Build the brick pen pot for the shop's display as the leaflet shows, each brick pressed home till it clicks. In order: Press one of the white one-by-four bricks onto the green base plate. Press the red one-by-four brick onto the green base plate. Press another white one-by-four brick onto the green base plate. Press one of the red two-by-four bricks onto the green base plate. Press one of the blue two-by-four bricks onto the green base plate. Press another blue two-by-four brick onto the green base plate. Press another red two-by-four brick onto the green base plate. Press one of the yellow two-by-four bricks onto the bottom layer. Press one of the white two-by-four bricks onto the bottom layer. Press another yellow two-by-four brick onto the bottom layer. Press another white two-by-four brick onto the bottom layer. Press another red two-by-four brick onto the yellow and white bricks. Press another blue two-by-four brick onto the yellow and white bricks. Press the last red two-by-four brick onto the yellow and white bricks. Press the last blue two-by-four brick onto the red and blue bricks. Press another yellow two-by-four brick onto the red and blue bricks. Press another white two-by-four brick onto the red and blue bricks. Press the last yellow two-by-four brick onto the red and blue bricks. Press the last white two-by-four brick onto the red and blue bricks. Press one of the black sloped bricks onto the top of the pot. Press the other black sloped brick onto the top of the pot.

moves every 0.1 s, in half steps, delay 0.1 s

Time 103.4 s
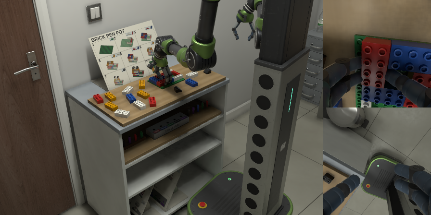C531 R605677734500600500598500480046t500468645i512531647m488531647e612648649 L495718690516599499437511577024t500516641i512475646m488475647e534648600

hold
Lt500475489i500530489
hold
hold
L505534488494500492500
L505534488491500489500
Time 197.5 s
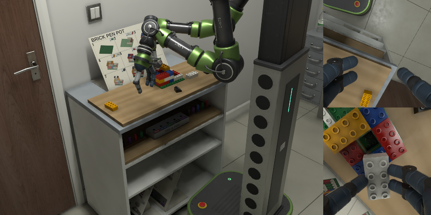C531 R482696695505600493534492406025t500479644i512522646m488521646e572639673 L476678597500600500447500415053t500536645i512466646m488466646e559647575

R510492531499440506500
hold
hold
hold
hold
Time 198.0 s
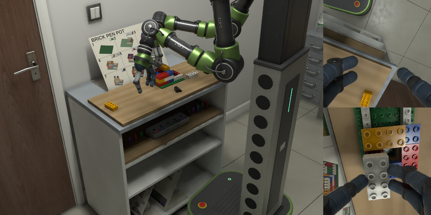C531 R483695701504600494563493423025t500479644i512522646m488521646e577641674 L476678597500600500447500415053t500536645i512466646m488466646e559647575

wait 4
R504500499
hold
hold
hold
R503512500
R504524499
R506532501
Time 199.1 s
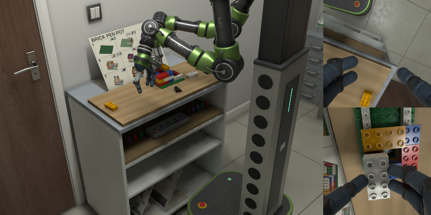C531 R483696700504600494563493423025t500479644i512522646m488521646e577641674 L476678597500600500447500415053t500536645i512466646m488466646e559647575

R506530501
R504524502
R504518502
R503510500
hold
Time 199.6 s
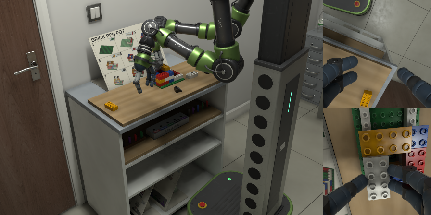C531 R484701701504600494563493423025t500480644i512522646m488521646e577642674 L476678597500600500447500415053t500536645i512466646m488466646e559647575

hold
hold
R503508500499498498500t500528488m500472487
R504516502497498497500
R506522501
R506526501496500498500
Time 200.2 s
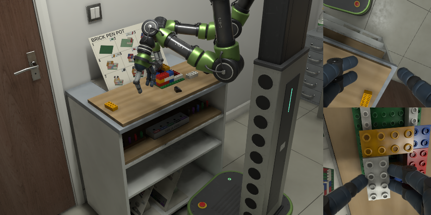C531 R484701701505600493564492423025t500479644i512521646m488521646e577641675 L476677597500600500447500415053t500536645i512466646m488466646e559647575

R507530499
R507534499497500497500t500530485i500475490m500475490
hold
hold
hold
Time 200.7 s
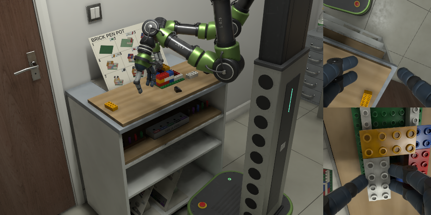C531 R483703701505600492564491423025t500481643i512522646m488522646e576641675 L477677597500600500447500415053t500536645i512466646m488466646e559647575

hold
R507516499t500515494i500486496m500486496 L480512517500502500500
R507504499t500499500i500499500m500499500 L458524535500504500500
R506500498502500499500t500499500i500501500m500501500 L430542556502510499500
R504496499503500500500t500498500i500503500m500503500 L411552571502512499500
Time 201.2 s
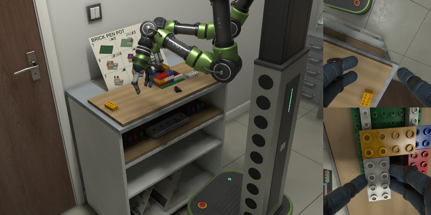C531 R484703701506600492564490424028t500478643i512523646m488523646e576641675 L471681601500600500446500416053t500536645i512466646m488466646e554648578

R502490499504500502500t500498500i500504500m500504500 L400558580502514499500
R504484499t500492501i500508500m500508500 L397560583502514499500
R513468497503500503500t500488501i500509500m500509500 L397560583503516500500
R526452497t500490502 L396562581503516500500
R570448494503504503500t500494501 L394562583503516500500
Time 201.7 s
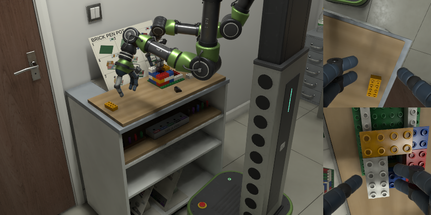C531 R485699701505600494564493423048t500468644i512533646m488533646e579642674 L451693617502600501437502422053t500536645i512466646m488466646e535649588

R616452492504506502500t500497501 L397562583503516500500
R656464490505510503500 L408554574503514500500
R676472489505510503500 L425544563503512500500
R683478488505512503500 L452528542
R683484488505510503500
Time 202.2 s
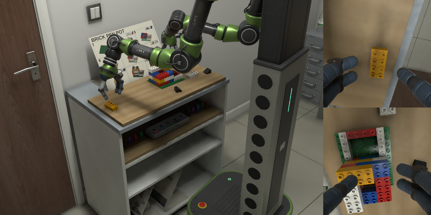C531 R511692699501600497559497420052t500465645i512534646m488534646e605649669 L433704631503600502431504428053t500536645i512466646m488466646e518645598

R663486489504510502500
R636488491504508502500 L498500501
R589492494 L500500500501500502500
R549496496
hold
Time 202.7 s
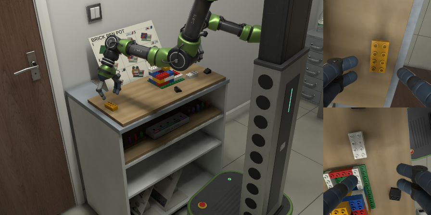C531 R535690698499600500555500417052t500465645i512534646m488534646e628648664 L432704632502600502430504428053t500536645i512466646m488466646e517645599

hold
hold
hold
hold
hold
hold
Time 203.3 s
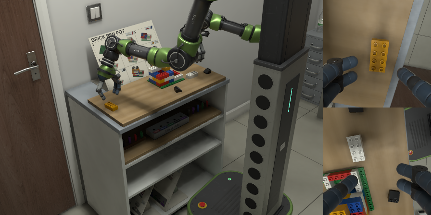C531 R536690698500600500555500417052t500465645i512534646m488534646e629648664 L432704632502600503430504428053t500536645i512466646m488466646e517645599

L502498499
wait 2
L503532497t500495500i500505500m500505500
L503564497
L503580497t500495500
L502574499t500495500i500504500m500505500
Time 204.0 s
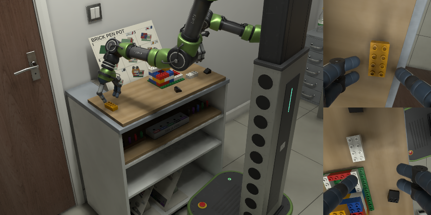C531 R536690698500600500555500417052t500465645i512534646m488534646e629648664 L432712632503600502430504428045t500532645i512470646m488470646e517645599

L502548499t500495500i500504500m500505500
L503526500t500495500i500504500m500505500
Lt500495500i500504500m500505500
Lt500495500i500504500m500505500
Lt500495500i500504500m500505500
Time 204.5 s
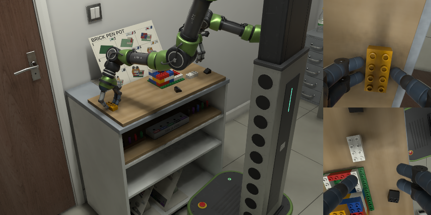C531 R536690698500600500555500417052t500465645i512534646m488534646e629648664 L432718632502600503430504428031t500525645i512476646m488477646e516644600

L502496499t500495500i500504500m500505500
L502476499t500501500i500504500m500499500
L502456499t500494498i500504499m500505498
L502456499t500481492i500513496m500515495
Lt500469485i500521492m500524491
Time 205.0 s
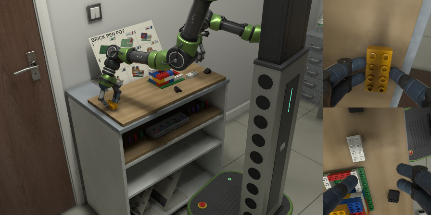C531 R536690698500600500555500417052t500465645i512534646m488534646e629648664 L432714632502600503430503428027t500522645i512478646m488478646e517645599

Lt500468484i500524490m500526490
Li500525490
Lt500471485m500527489
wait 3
L517478514500502500500
L537460535
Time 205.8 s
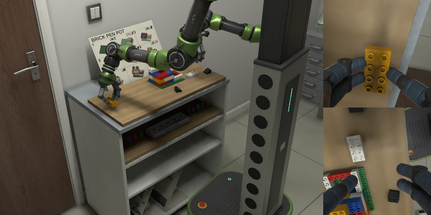C531 R536690698500600500555500417052t500465645i512534646m488534646e629648664 L432712632502600503430504428025t500520644i512478646m488478646e517645599

L566450564502504499500
L591452588500506497500
L611458605500508497500
L619464612500508497500
L623468616502506496500
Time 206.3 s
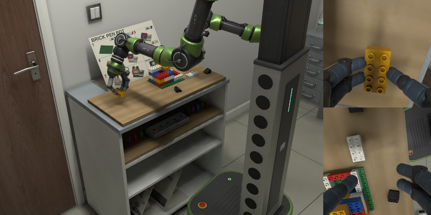C531 R536690698500600500555500417052t500465645i512534646m488534646e629648664 L446704646503600503428504431025t500520644i512478646m488478646e523646601

L623470616502506496500
L623470616501506494500
L621470618501508494500t500472487i500526489
L623470619
L620472616502506496500
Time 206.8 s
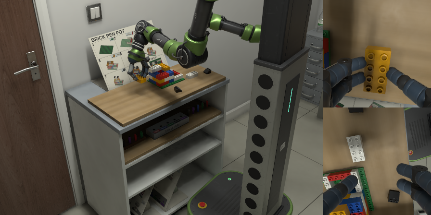C531 R536690698500600500555500417052t500465645i512534646m488534646e629648664 L470698669505600502425505434025t500520644i512478646m488478646e527645608

L610478604502506496500
L592484585502506496500
L562490555
hold
L513498510
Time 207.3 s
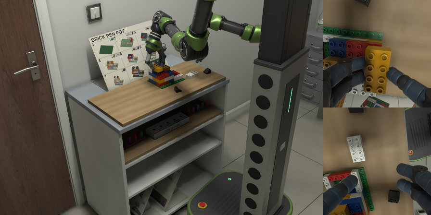C531 R536690698500600500555500417052t500465645i512534646m488534646e629648664 L488694687507600503423507437025t500520644i512478646m488478646e529643617

hold
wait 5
L499500498
hold
hold
hold
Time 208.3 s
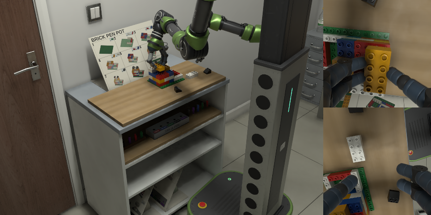C531 R536690698500600500555500417052t500465645i512534646m488534646e629648664 L488695688508600503423508437025t500520644i512478646m488478646e529643617

L499514498
L499528498
L497536500
L497532500
L499526498
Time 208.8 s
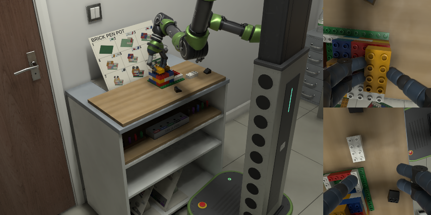C531 R536690698500600500555500417052t500465645i512534646m488534646e629648664 L488699688508600503423508437025t500520644i512478646m488478646e529643617

L500518497
L500512497501500502500
hold
hold
Lt500472488i500527488
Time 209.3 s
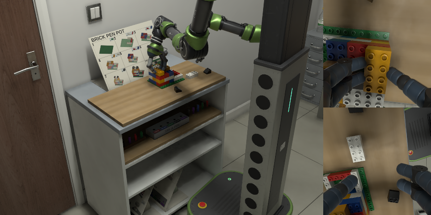C531 R536690698500600500555500417052t500465645i512534646m488534646e629648664 L488702688507600503423508437025t500520644i512478646m488478646e529643617

hold
hold
L500508497
L499514496500500497500
L501520494
L501526492501500494500
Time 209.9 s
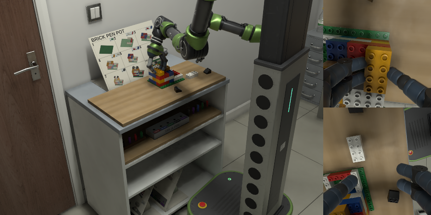C531 R536690698500600500555500417052t500465645i512534646m488534646e629648664 L488702688508600504423508437025t500521644i512479646m488479646e529643617

L501530492
L500532490t500470485i500524491m500525490
L501530489
hold
hold
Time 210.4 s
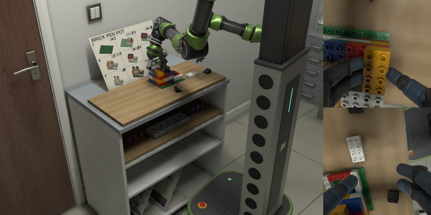C531 R537690698500600500555500417052t500465645i512534646m488534646e629648664 L487703688509599505423510437025t500519643i512477646m488477646e528643617

hold
R495516512499498498500 L503514495t500486494i500514496m500515496
R489532527499496498500 L504504499496502501500t500501500i500501500m500501500
R483554545497492497500 L503498500t500502500i500499500m500499500
R481566555497490497500 L503494500497500503500t500502500i500498500m500498500
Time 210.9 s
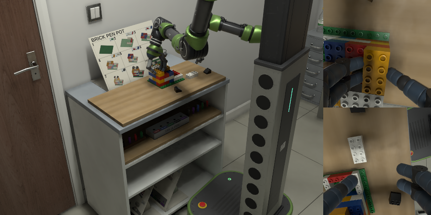C531 R535694701501600499557499418052t500465645i512534646m488534646e627649664 L488703688509600504422509438028t500521643i512475646m488475646e528643617

R482566554497488497500 L503488500498500504500t500503500i500497500m500497500
R486556546499490498500 L503482500t500508501i500493500m500493500
R493538529 L502468493500504503500t500512502
L498450478500510503500t500509502
L489434439501528504500
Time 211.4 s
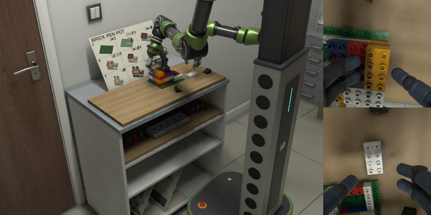C531 R532704709503600497562496421052t500465645i512534646m488534646e622649664 L488699687507600503421507439046t500531644i512468646m488468646e529643616

L481424396502548506500t500502501
L475426360501564507500
L472430341499572508500
L470436332499578508500
L471440334498578510500
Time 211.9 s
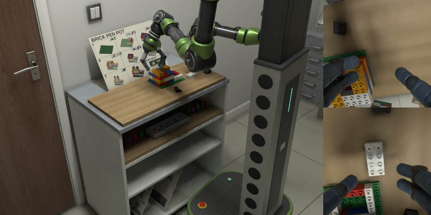C531 R532704709502600498562497421052t500465645i512534646m488534646e622649664 L483685663504600502404505474049t500534645i512468646m488468646e537649593

L474446350498570510500
L479454377499558508500
L486468418499538506500
hold
hold
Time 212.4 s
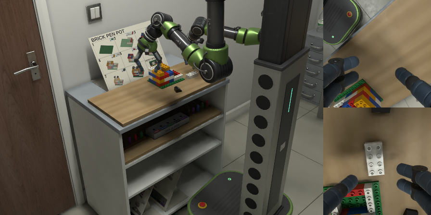C531 R532704709502600498562497421052t500465645i512534646m488534646e622649664 L479678642501600501400501509049t500534645i512468646m488468646e547649577

hold
hold
hold
hold
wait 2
R499500498 L503500497
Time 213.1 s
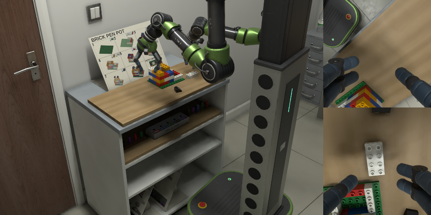C531 R532704709502600498562497421052t500465645i512534646m488534646e622649664 L479677640500600500401500511049t500534645i512468646m488468646e549649576

hold
hold
R502498499
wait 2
R502532499t500505500i500496500m500496500
R503562500
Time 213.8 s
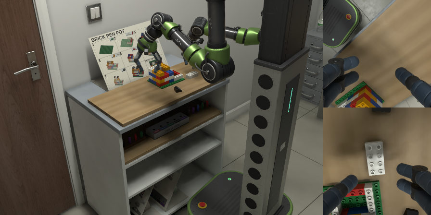C531 R532704709502600498562497421052t500465645i512534646m488534646e622649664 L479677640500600500401500511049t500534645i512468646m488468646e549649575

R503578500t500505500i500496500m500496500
R503570500498498501500t500505500i500496500m500496500
R502548499t500505500i500496500m500496500
Rt500505500i500496500m500496500
Rt500505500i500496500m500496500
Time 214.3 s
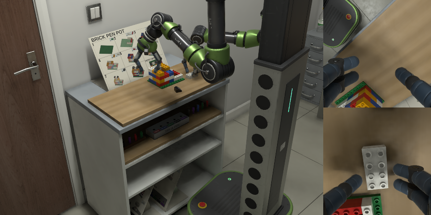C531 R532717709502600497562496422038t500473645i512528646m488528646e621649665 L479677640500600500401500511049t500534645i512468646m488468646e549649575

Rt500505500i500496500m500496500
Rt500505500i500496500m500496500
R502496499t500505500i500496500m500496500
R502476499t500499500i500496500m500501500
R502458499t500506498m500496499
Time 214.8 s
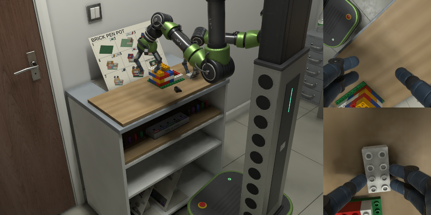C531 R532717709502600497562496422029t500478646i512524646m488524646e621649665 L479677640500600500401500511049t500534645i512468646m488468646e549649575

R502458499t500519492i500487496m500486496
Rt500530485i500479492m500477492
Rt500531484i500475490m500475491
Ri500474489m500474490
Rt500528486
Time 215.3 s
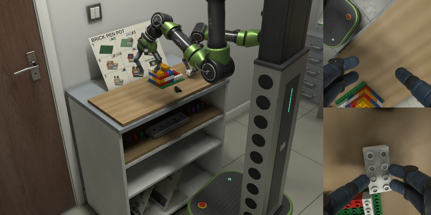C531 R532712709502600497562496422025t500482643i512523646m488524646e622649664 L479677640500600500401500511049t500534645i512468646m488468646e549649576

Rt500521489i500481492m500480492
R502498499t500509497i500489497m500489497
Rt500484511i500509507m500509507
Rt500487511i500506506m500506506
Rt500490508i500504504m500503504
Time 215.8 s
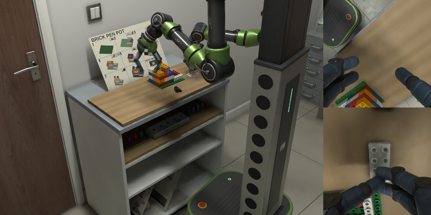C531 R532712709502600497562496422000t500494642i512510645m488510645e622649664 L479677640500600500401500511049t500534645i512468646m488468646e549649575

Rt500498503i500499501m500498501
Rt500503500i500496500m500496500
R502498499500502500500t500493500i500505500m500505500
R506496495500508500500t500483500i500514500m500515500
R509494492500514500500t500475500i500523500m500523500
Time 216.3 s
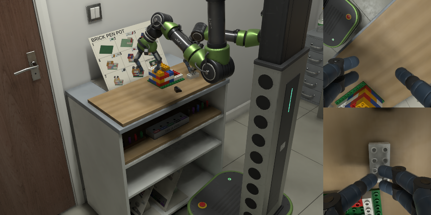C531 R532712709502600497562496421011t500486645i512514646m488513646e622649664 L479677640500600500401500511049t500534645i512468646m488468646e549649575

Rt500481500
R506496495
hold
hold
hold
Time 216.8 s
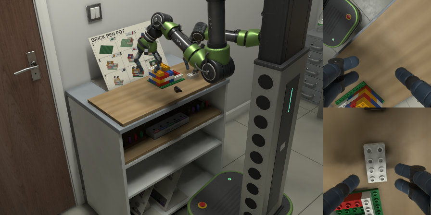C531 R533711708502600497557496418048t500467645i512532646m488532646e622649664 L479677640500600500401500511049t500534645i512468646m488468646e549649576

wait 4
R503506500t500504500i500496500m500496500
R503514500502502499500t500507499m500495500
R503522500t500503500i500498500m500497500
R502524499t500506499i500495499m500495499
R502528499t500499500i500499500m500500501
R503528497m500501500
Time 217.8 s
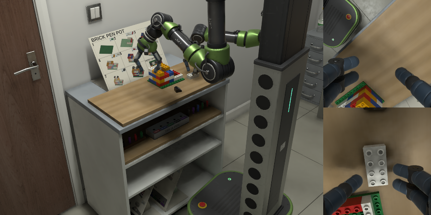C531 R533714709503600497557496418037t500473645i512528646m488527646e622649664 L479677640500600500401500511049t500534645i512468646m488468646e549649576

R502522499t500497501
Rm500501500
hold
hold
hold
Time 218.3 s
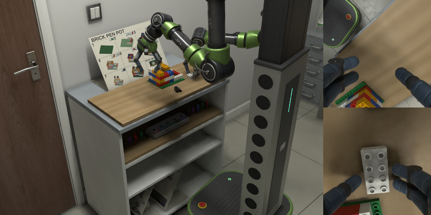C531 R533718709502600497557496418041t500470646i512528646m488529647e621649665 L479677640500600500401500511049t500534645i512468646m488468646e549649575

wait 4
R500498500
hold
hold
Rt500505500i500496501m500495500
R502500499501498502500
Rt500505500i500495500m500495500
Rt500505500i500494500m500495500
Rt500505500i500494500m500495500
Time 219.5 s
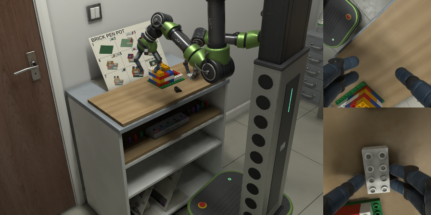C531 R533718709502600498557497418031t500476646i512523647m488523647e622649664 L479677640500600500401500511049t500534645i512468646m488468646e549649575

R502494499t500502500i500494500m500495500
R502476499t500507498i500495498m500495498
R502456499t500520492i500486494m500486495
R502458499t500531484i500477490m500478490
Rt500533482i500475489m500475489
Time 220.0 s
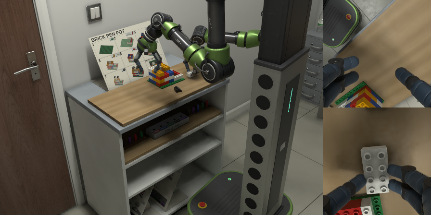C531 R533713709502600498557497418026t500479645i512521646m488521646e622649664 L479677640500600500401500511049t500534645i512468646m488468646e549649576

Rt500531484i500474489m500474489
Ri500473489
hold
hold
R485474492
R462450479497498500500
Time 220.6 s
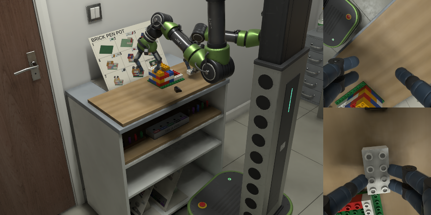C531 R533711708502600498557497418025t500480644i512522646m488522646e622649664 L479677640500600500401500511049t500534645i512468646m488468646e549649576

R425430463497496500500
R393426446497494497500
R368428435497492497500
R362434430497492497500
R373452434496492498500
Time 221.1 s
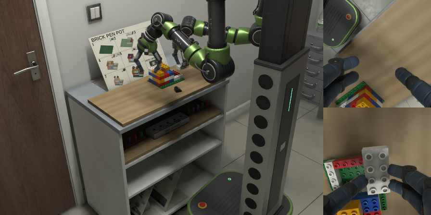C531 R513698699504600497560495420025t500480644i512522646m488522646e606649669 L479677640500600500401500511049t500534645i512468646m488468646e549649576

R393470443496492498500
R431486461
R464494478
hold
hold
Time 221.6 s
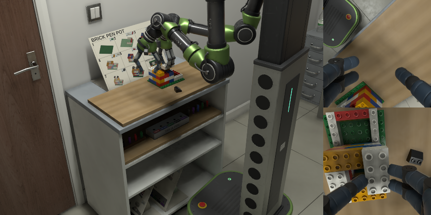C531 R499695691505600495563493423025t500480644i512522646m488522646e592647670 L479677640500600500401500511049t500534645i512468646m488468646e549649575

hold
hold
R501512502
R500526503t500529486i500473488m500473488
R498532501
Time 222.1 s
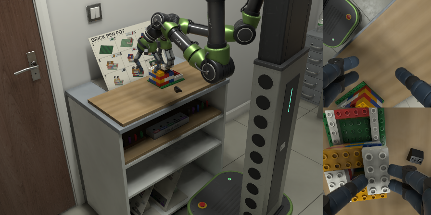C531 R498696692505600495563493423025t500480644i512522646m488521646e592647670 L479677640500600500401500511049t500534645i512468646m488468646e549649575

R498530501
R497524500
R500518500
R502512499
hold
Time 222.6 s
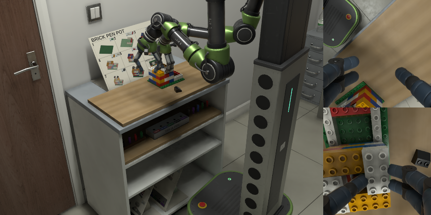C531 R498701692505600495563493423025t500480644i512522646m488522646e592647670 L479677640500600500401500511049t500534645i512468646m488468646e549649575

hold
hold
R503508500495500504500
R504514502492500506500
R505522503488500510500
R507528502485500510500
